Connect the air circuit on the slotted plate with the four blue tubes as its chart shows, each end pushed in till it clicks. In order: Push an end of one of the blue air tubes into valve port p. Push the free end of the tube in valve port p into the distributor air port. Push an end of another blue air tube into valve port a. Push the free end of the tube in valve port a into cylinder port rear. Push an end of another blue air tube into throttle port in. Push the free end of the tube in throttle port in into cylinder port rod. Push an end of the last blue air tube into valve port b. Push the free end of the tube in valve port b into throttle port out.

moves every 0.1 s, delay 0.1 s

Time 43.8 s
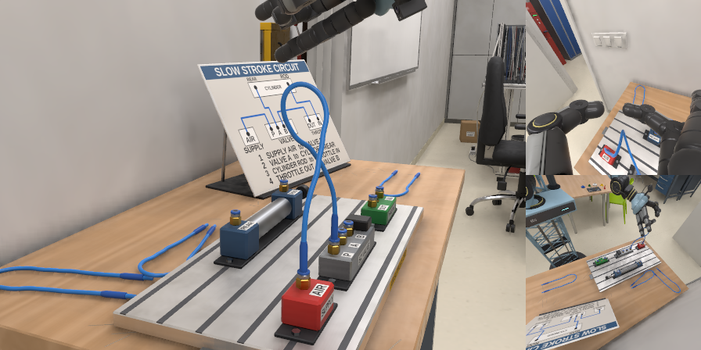C514 R505486397412542479487521597027t500474657i530625657m500524660r470624657e628363439

R476501512499495491500
R476501512499496492500e481499525
R476500512499496492500e480500527
R477501511499496491500e479501528
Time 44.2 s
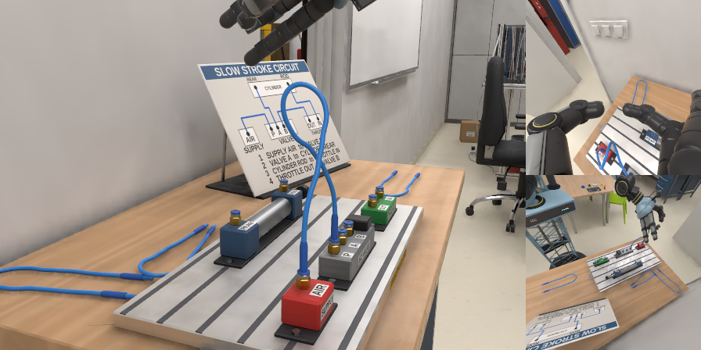C514 R496487403419552472483524595027t500474657i530625657m500524660r470624657e620362450

R477501512500497491500e478502528
R477501511500497491500e477503528
R477502510500497491500e476505530
R477502511501497491500e474507533
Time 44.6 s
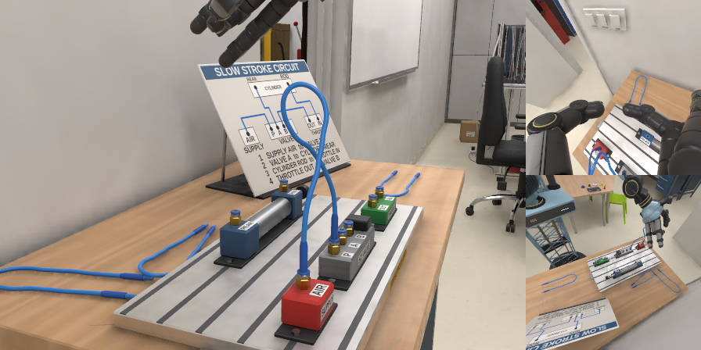C514 R486488407427561469482527595027t500474657i530625657m500524660r470624657e611363460

R473508512502498489500
R468516514503499485500
R464526513504500481500
R467534510506502479500
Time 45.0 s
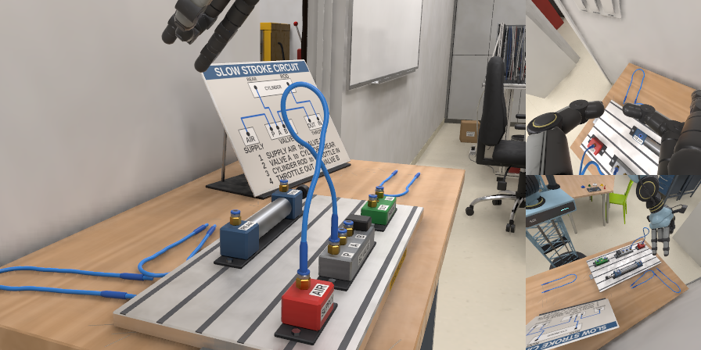C514 R476492413439574470485526595027t500474657i530625657m500524660r470624657e598369472

R474541506508504478500e459544481
R482542501509505479500e465547468
R485539499510505481500
R487536501509506483500
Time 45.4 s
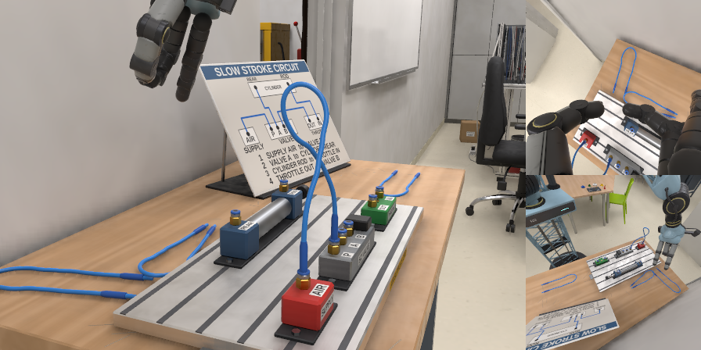C514 R464508416464591481497519598027t500474657i530625657m500524660r470624657e581386468

R489535502508506486500
R490536503508506488500
R490536502508506489500
R491539503507505490500
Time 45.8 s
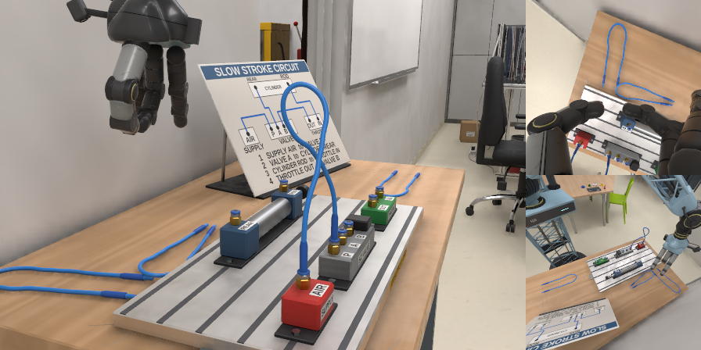C514 R460524417484599495508507599027t500474657i530625657m500524660r470624657e569408458

R492543503505504492500
R493545503504504493500
R495550503503503495500
R496556502502502497500
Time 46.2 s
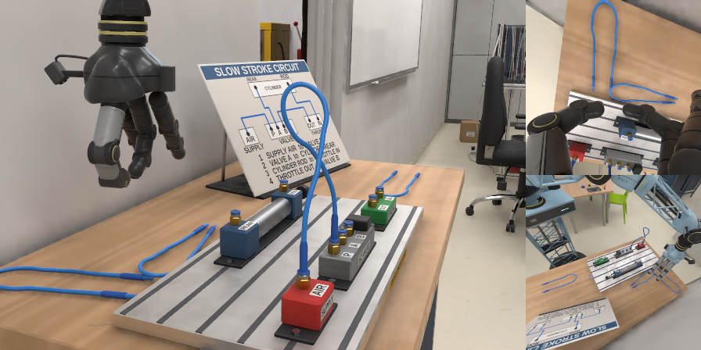C514 R457541418498600504516497599027t500474657i530625657m500524660r470624657e560433453

R498552502501501499500
R499542501
R500528500
R500518500
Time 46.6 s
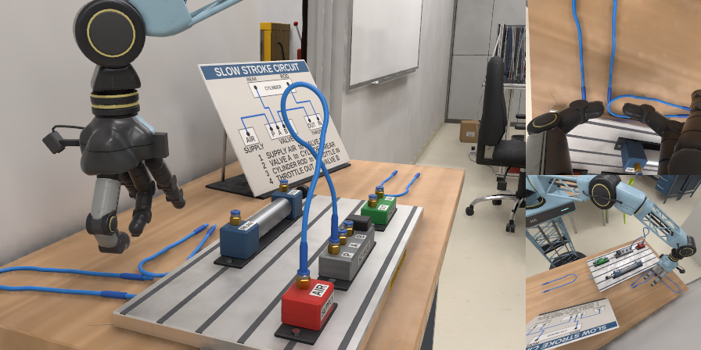C514 R456562419501600506517494598027t500474657i530625657m500524660r470624657e557453451

R500508500
hold
hold
hold
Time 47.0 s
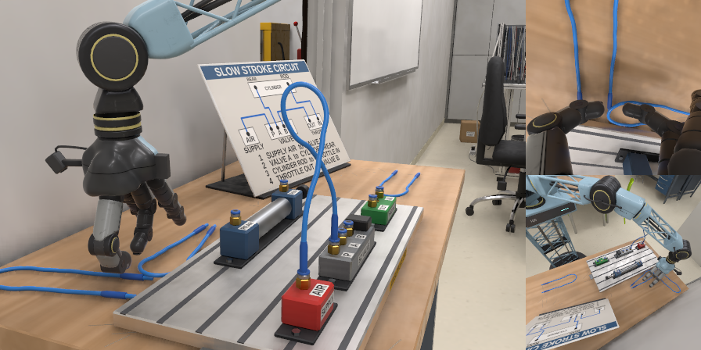C514 R456567419501600506517494598027t500474657i530625657m500524660r470624657e557456451

hold
R500501500t500504501m500497500
R499503500t500506501m500495500
R499505500t500505500m500495500
R499506499500501500500t500501499m500498499
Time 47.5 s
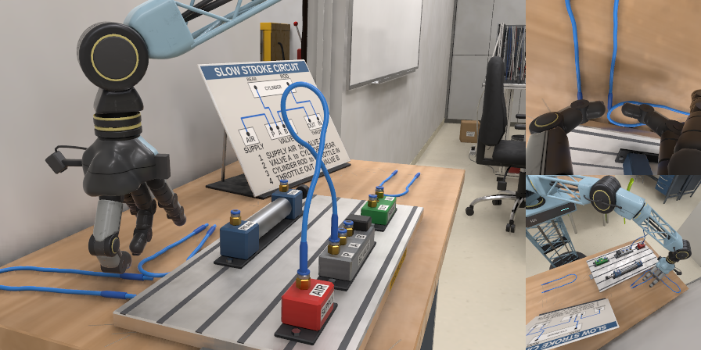C514 R456568419501600506517494598022t500476658i530625657m500522660r470624657e557457451

R499505499t500504497i500496504m500493496r500498502
R499505499500501500500t500501500i500501500m500498500r500500499
R499506500t500500499i500499501m500497500r500500499
R500506500t500504498i500497503m500493497r500498502
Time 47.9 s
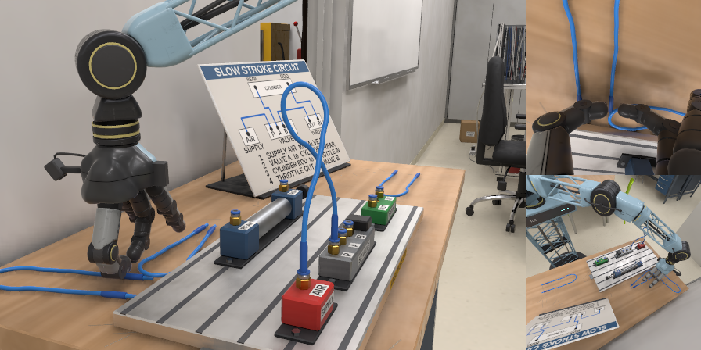C514 R455570419501600506518494598013t500480657i530624658m500516658r470623659e556460451

R500505500t500499501i500501499m500500501r500504497
R500505500t500500502m500503502
R500506500
R500506500
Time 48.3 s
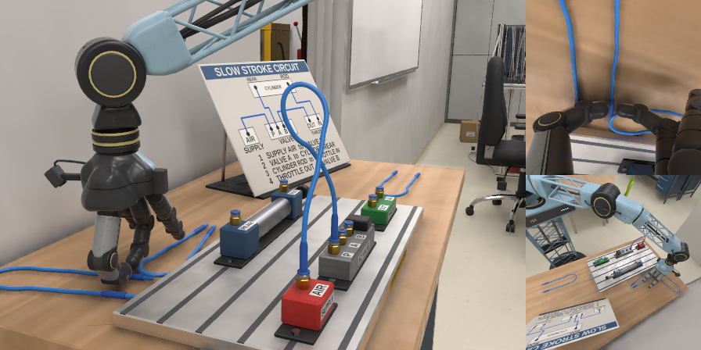C514 R455572418501600506519494598012t500480657i530623658m500515659r470622660e556463451

R500505500r500503497
R500500500
Rt500499500m500501500r500503497
hold
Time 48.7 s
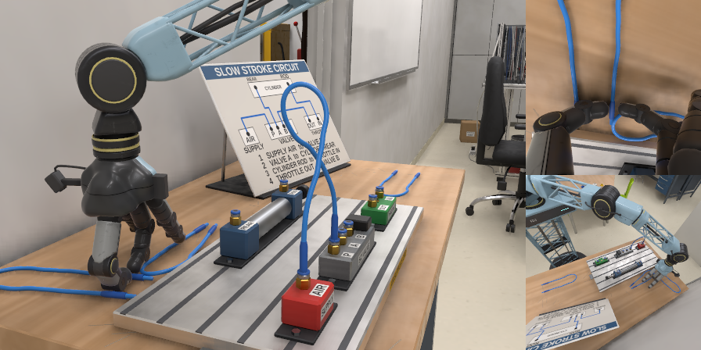C514 R455574418501600506519494598014t500480658i530624657m500517660r470622659e556464451

hold
hold
hold
R500500500
R500501500t500501500m500499500r500503497
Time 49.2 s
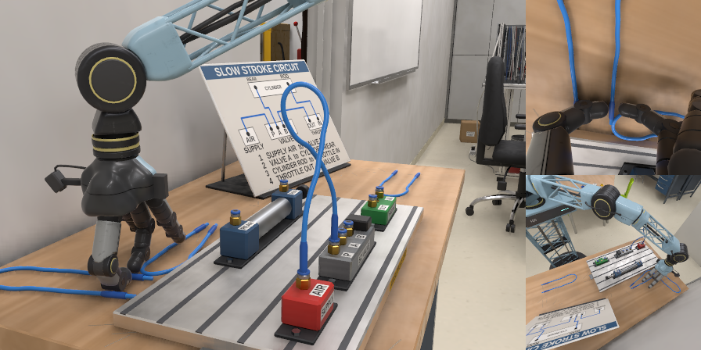C514 R455574418501600506519494598015t500480658i530624657m500518660r470622659e556464451

Rt500505500m500495500
R500501500
Rm500495500r500503497
Rt500503501m500495500
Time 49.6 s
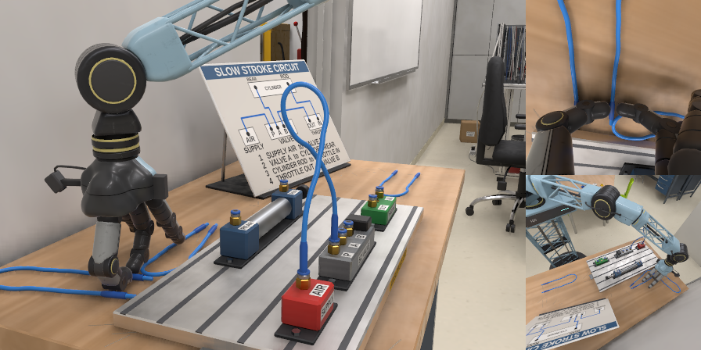C514 R455574418501600506519494598007t500484657i530625657m500514660r470621660e556465451

Rt500503501m500495500
Rt500498500m500495500
Rt500502498i500498502m500494497r500503498
R499501501i500497503r500501499
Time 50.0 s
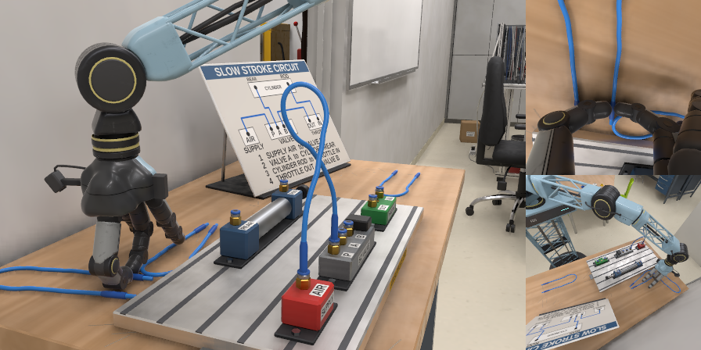C514 R455574418501600506519494598003t500485658i530624657m500511661r470621660e556465451

R496499501t500504499
R493497502i500497502r500498502
R491496502r500496503
R490495502i500498501m500494497
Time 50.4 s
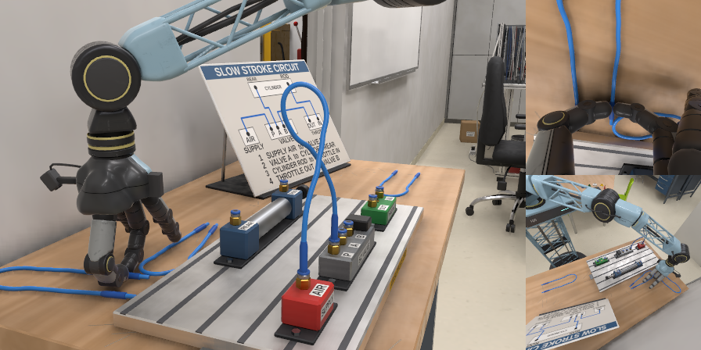C514 R453573419501600506519494598001t500485658i530620661m500510660r470621660e556468451

R490494502t500504498i500495504
R494496502t500505498i500494504m500493496r500496503e502538504
R498498501e502522502
Rt500506497i500496503m500491495r500495503
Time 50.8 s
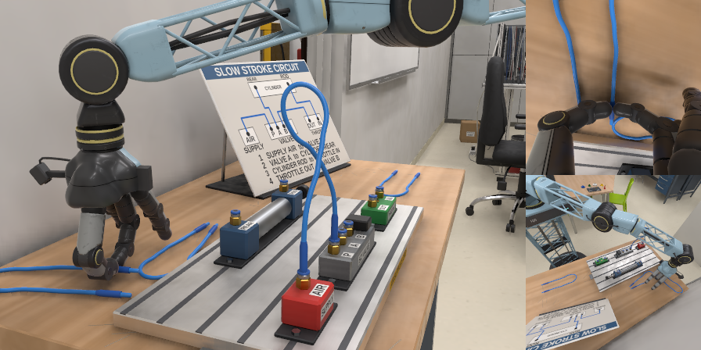C514 R450571419501600506519494598001t500486658i530615665m500510660r470616664e557482453

hold
Rt500506496i500497502m500489494r500497502
hold
Rt500507496i500497502m500488493r500497502
R499493501
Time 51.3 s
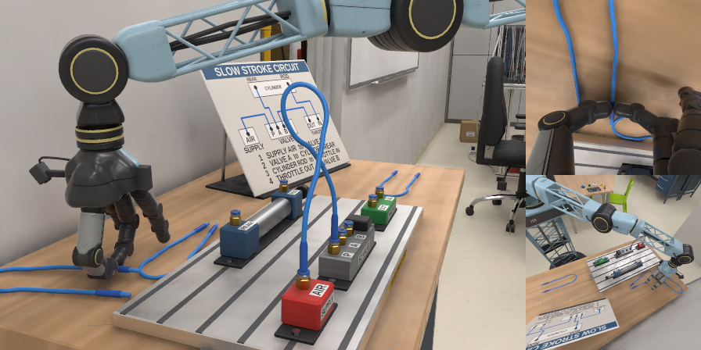C514 R450571419501600506519494598001t500486658i530611667m500510660r470612667e557484453

R498485502t500508495i500497502m500486492r500497502e498499500
R495475502e500493502
R493471501500499501500t500509495i500497502m500485491r500497502
R490466499500498503500e496472499
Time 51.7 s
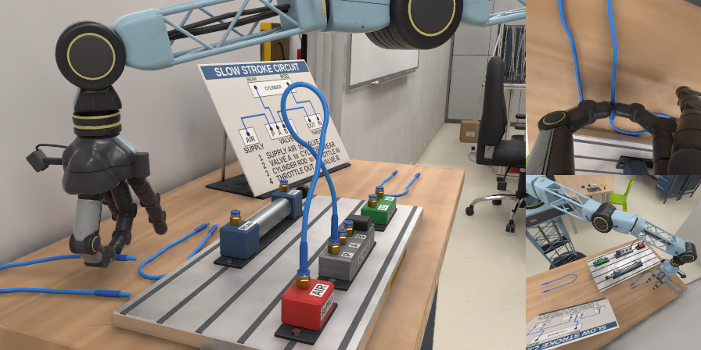C514 R449566420501600506519494598001t500486658i530608669m500510660r470608669e557482453

R490466498500497504500t500510494i500497502m500484490r500497502e497456499
R491467498500496505500t500511493i500497502m500483489r500497502
R491468497500495506500
R492467495499494507500t500512493i500497501m500481488r500497502e505445495
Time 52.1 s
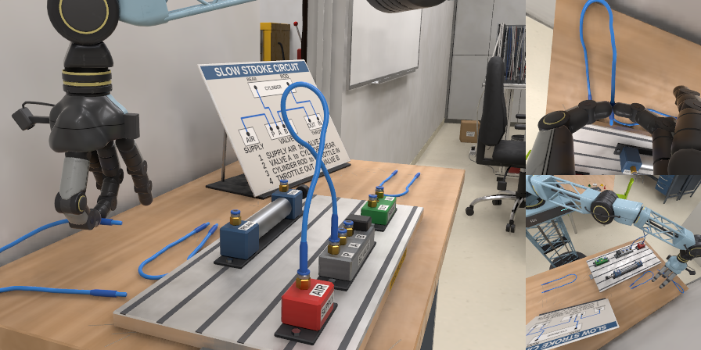C514 R444552419495600506515495599000t500486658i530605671m500510660r470605671e556466453

R492466495499494508500e507447495
R491463495499493510500t500512492i500497501m500480487r500497502
R490461494499491512500
R490458492499489514500t500513492i500498502m500479486r500498501
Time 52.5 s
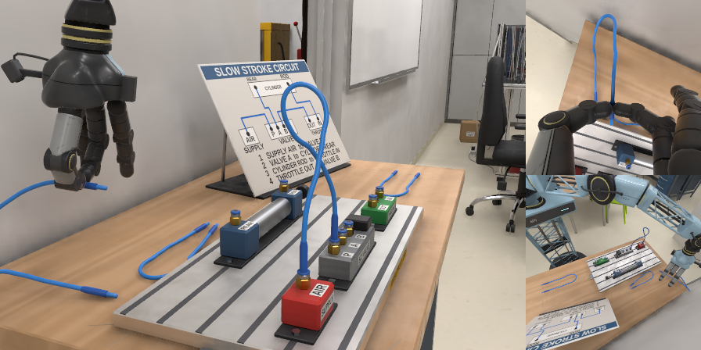C514 R440538417483599503506497600000t500486658i530602673m500510660r470602673e558444452

R490455491499487517500
R489453491499486519500t500514491i500497502m500478485r500498500
R490453492498486520500i500496501m500477484r500498501
R491454492498486520500t500515490i500497501r500496502
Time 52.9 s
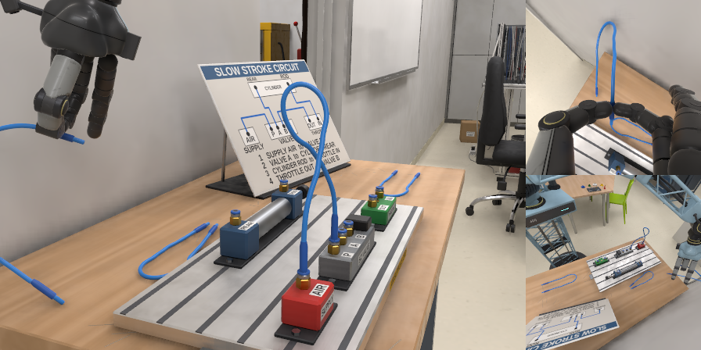C514 R435520413461592497488498599000t500486658i530600674m500510660r470600674e565420452

R494453493497485520500i500497501
R497452494497485520500
R509458496497486520500
R522467496496487519500
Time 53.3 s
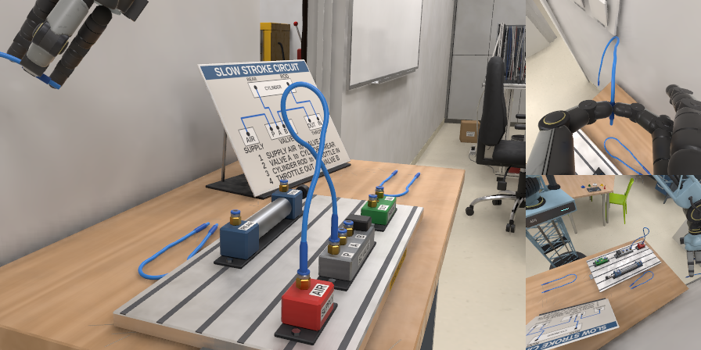C514 R432500410439577483468495594000t500486658i530596676m500510660r470596676e574400458

R534478496495487519500
R540487499495487518500
R545495501495487518500
R550500503494486518500m500476483r500498500
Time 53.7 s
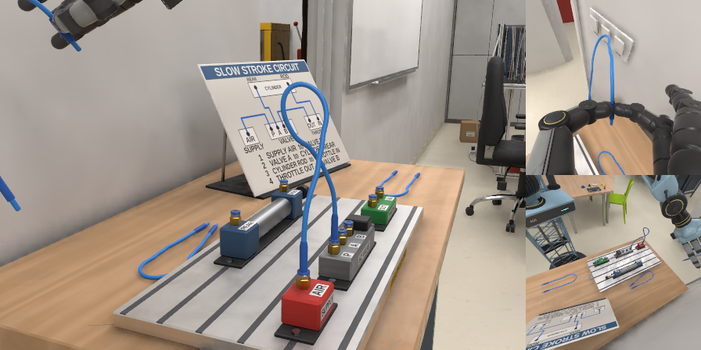C514 R444489408425557467453488587000t500486658i530595676m500510660r470596676e584383467

R555502505493486517500
R557502508492487516500
R559503508492488514500
R561503508492490512500
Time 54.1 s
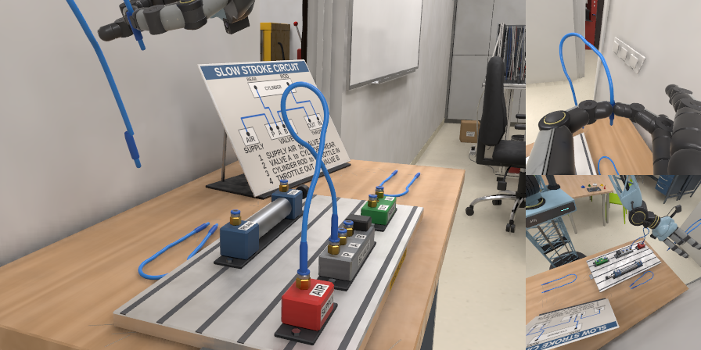C514 R466488410421534449441481579000t500486658i530595676m500509660r470594676e588376479

R562504508492491510500
R563504507492491508500e499499511
R563504505492492506500e497501507
R563504502492493505500e496503505
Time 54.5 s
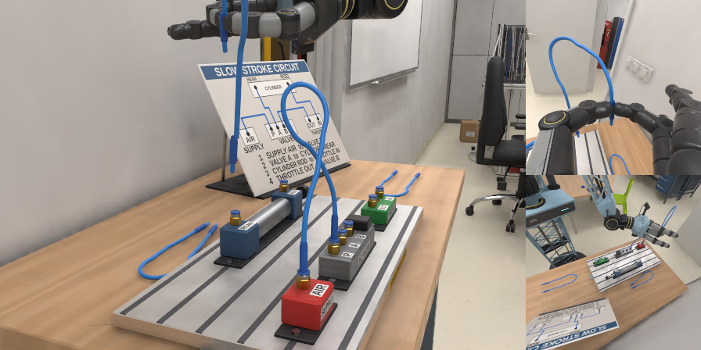C514 R493488413424516437435479573000t500486658i530595676m500509660r470594676e590374485

R563507501492494504500
R562513500493495503500
R556522500493497501500
R547534499493497500500
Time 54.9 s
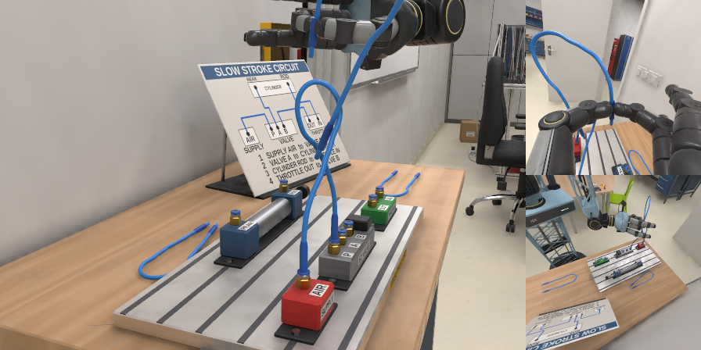C514 R520491414429505430430482569000t500486658i530595676m500509660r470594676e588375486

R535543499494497500500e456551492
R521549500495498500500e455559491
R511551500496499500500e458562494
R503552502497499500500e463562495
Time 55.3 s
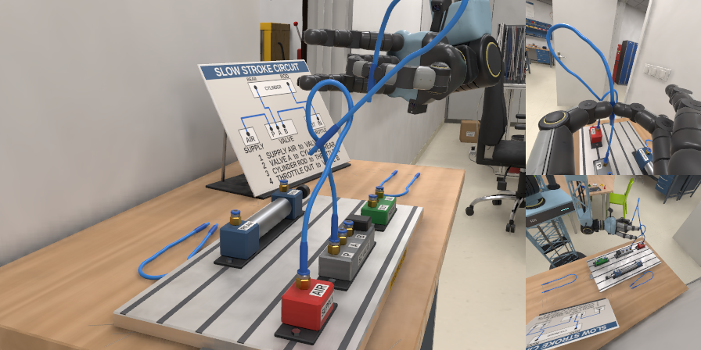C514 R536506413431500428428487569000t500486658i530595676m500509660r470594676e573393483

R497553504497499499500
R493551504
R490545505
R488537506
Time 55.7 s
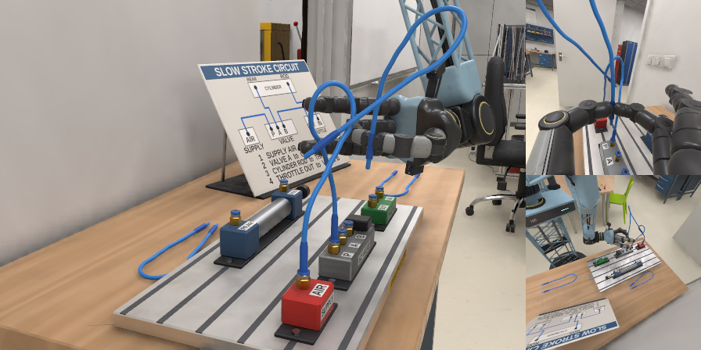C514 R536528414432497427428490568000t500486658i530595676m500509660r470594676e559418482

R488528506e491527500
R490520505e495517498
R493511503
R495505502
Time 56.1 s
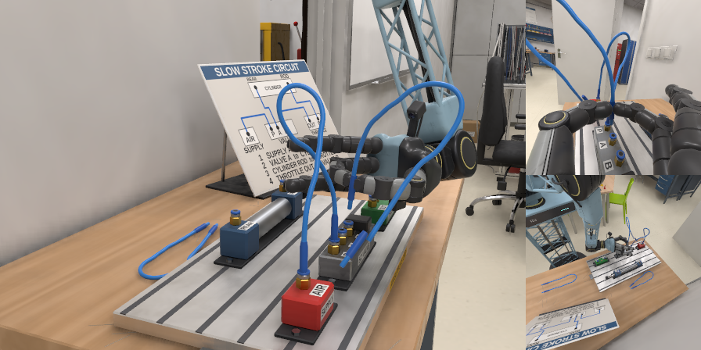C514 R531540417432497427428490568000t500486658i530595676m500509660r470594676e554431483

hold
hold
hold
hold
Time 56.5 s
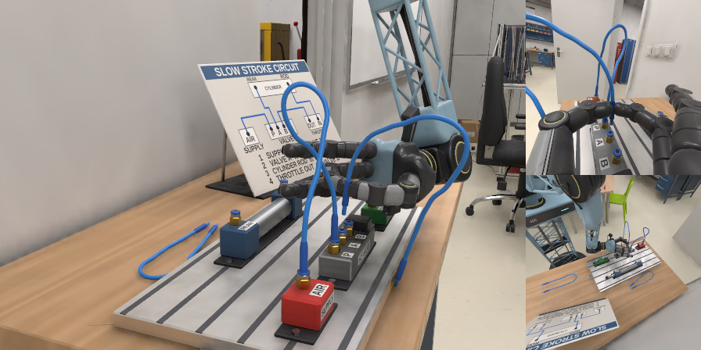C514 R530542417432497427428490568000t500486658i530595676m500509660r470594676e554432483

hold
hold
hold
hold
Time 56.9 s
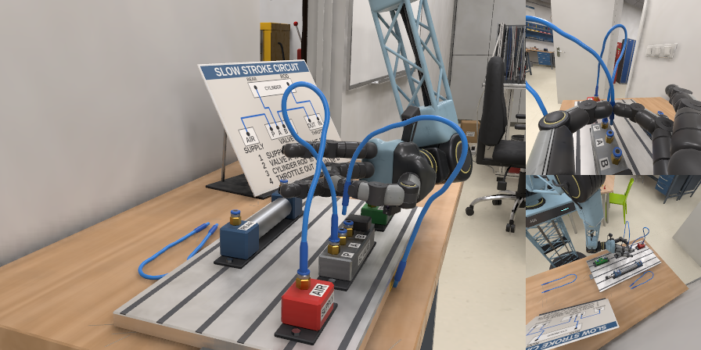C514 R530542417432497427428490568000t500486658i530595676m500509660r470594676e554431483

hold
hold
hold
hold
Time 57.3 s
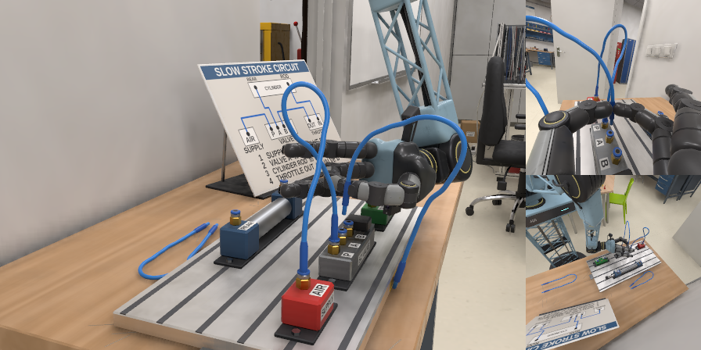C514 R530542417432497427428490568000t500486658i530595676m500509660r470594676e554431483

hold
hold
hold
hold
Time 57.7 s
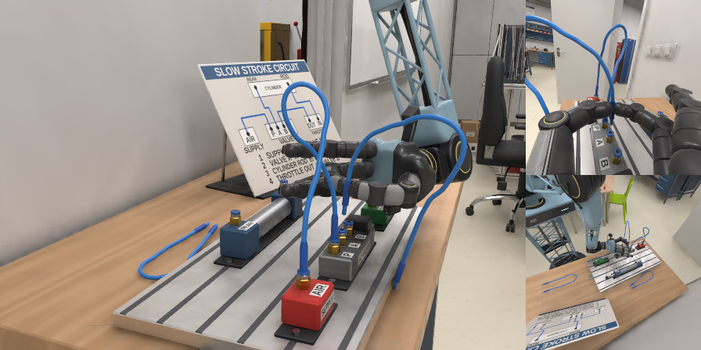C514 R530542417432497427428490568000t500486658i530595676m500509660r470594676e554431483

R498503501497500496500
R497507501495500493500
R497509502496500494500
R498508501497500496500
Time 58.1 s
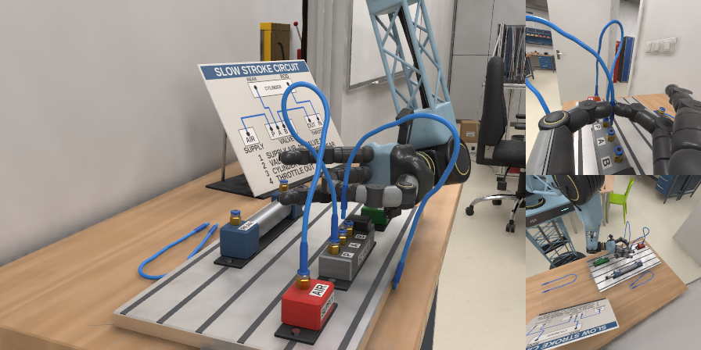C514 R529544417431498427427498569000t500486658i530595676m500509660r470594676e554433485

R499506500
R500505500
R500504500
R500504500
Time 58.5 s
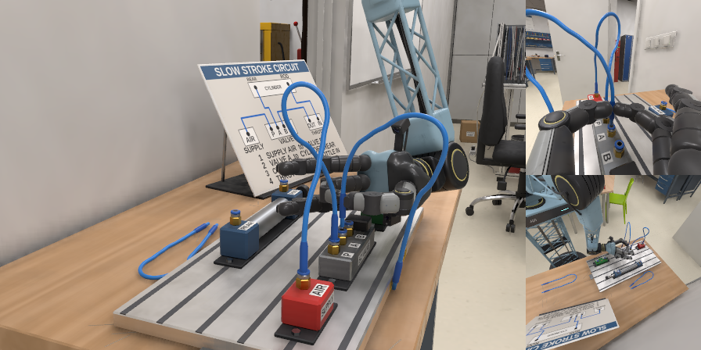C514 R529546418431498427427501569000t500486658i530595676m500509660r470594676e553435486

R500505500
R500504500
R500502500
hold
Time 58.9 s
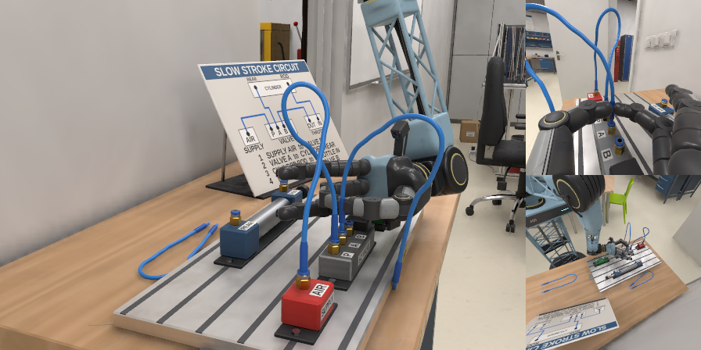C514 R528548418431498427427501569000t500486658i530595676m500510660r470594676e552437486

hold
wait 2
R501504500
R501506500
R500508500
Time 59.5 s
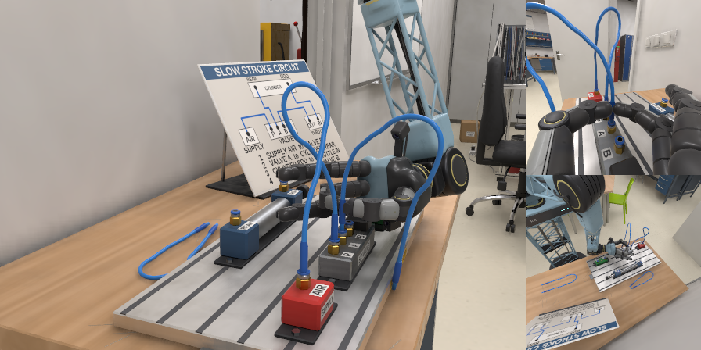C514 R529549418431498427427501569000t500486658i530595676m500510660r470594676e552438486

R500508500
R501509500
R500510500
R500507500
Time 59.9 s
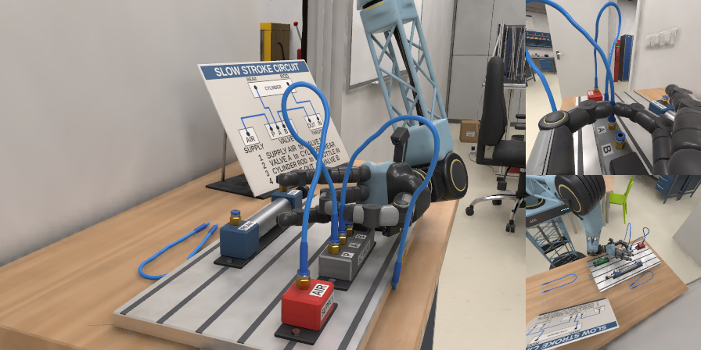C514 R528551417431498427427501569000t500486658i530595676m500509660r470594676e552440486

hold
R500504500
R500502500
R500500500
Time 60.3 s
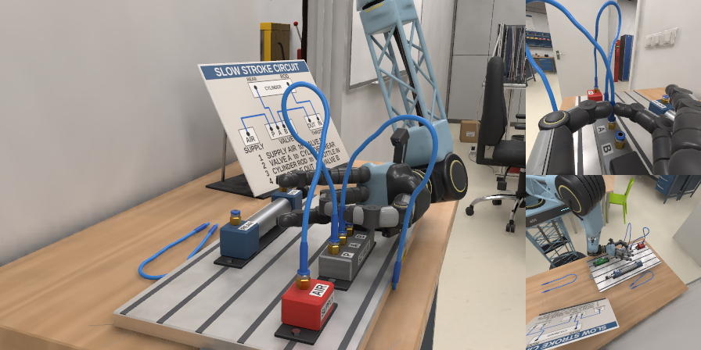C514 R528551418431498427427501569000t500486658i530595676m500509660r470594676e552441486

R500499500
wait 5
Rt500508496m500487493
R501500500t500501500m500499500
Rt500499500m500501500
hold
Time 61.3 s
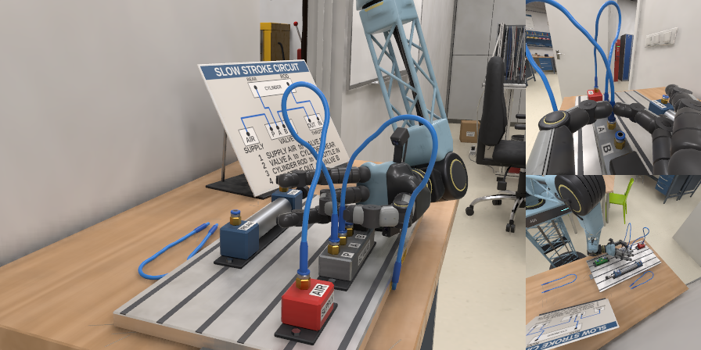C514 R529551418431498427427501569000t500486658i530595676m500510661r470594676e552440486

R500501500t500498500m500501500
R501500502t500498500i500502499m500502500r500502499
R504499505t500495500i500504498m500506500r500504498e500498499
R508497508501500499500t500494500i500515492m500508500r500517491
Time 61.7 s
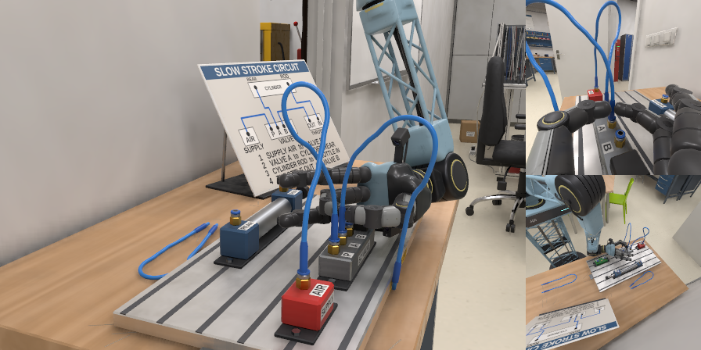C514 R529551418431498427427501569004t500484658i530596675m500512661r470595676e552440486

R514495510503501497500t500496500i500520488m500506500r500520489
R517494511507502493500i500519488r500516490
R518493507512503487500i500514490m500500499r500514490e512457512
R517493503516505482500i500509493m500500499r500510492e517445523
